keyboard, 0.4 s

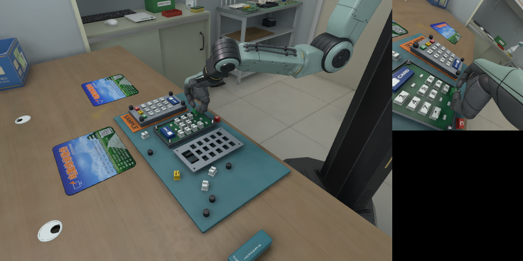R -10 471 719, -1 100 0, -52 0 85, 5, tips 22 37 129, 25 70 131, 8 53 78, -13 50 68. Base. Camera 522, -2 62 78, 100 2 0

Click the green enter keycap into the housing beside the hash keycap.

> a1 f4 x5
